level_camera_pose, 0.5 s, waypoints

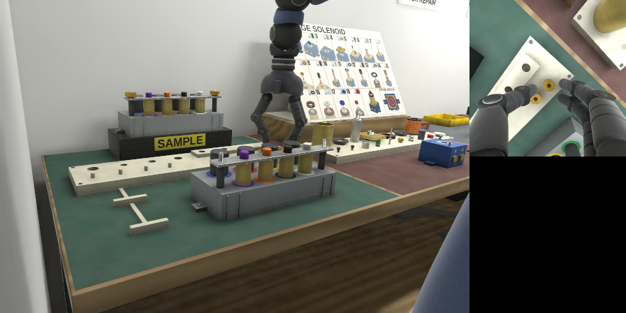R 124 203 888, 0 100 0, 93 0 -36, 38, tips 0 -31 177, 15 30 178, -15 29 178. Base. Camera 268, 1 28 96, 100 -4 0
R531551472500600500593500464038t500500500i500500500m500500500 B500500500

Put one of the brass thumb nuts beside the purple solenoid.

R531557472500600500593500464023t500506499i500494500m500495499
